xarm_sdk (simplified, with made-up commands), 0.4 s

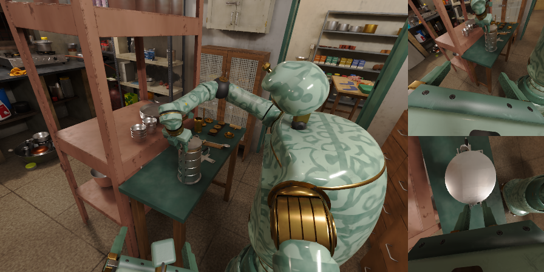R 487 -124 215, -6 -40 -91, -99 17 -1, 27. L 337 353 339, 45 -80 -39, -87 -31 -38, 110. Base. Camera 212 532 689, 23 -83 -50, -95 -30 6
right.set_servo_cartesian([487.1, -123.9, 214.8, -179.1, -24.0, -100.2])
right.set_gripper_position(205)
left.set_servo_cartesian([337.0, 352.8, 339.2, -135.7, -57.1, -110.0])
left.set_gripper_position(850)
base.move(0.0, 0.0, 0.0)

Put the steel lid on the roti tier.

right.set_servo_cartesian([487.3, -123.1, 199.7, -179.1, -24.0, -100.2])
right.set_gripper_position(7)
left.set_servo_cartesian([337.1, 353.0, 339.1, -135.6, -57.1, -110.1])
base.move(-0.1, -0.1, 0.0)
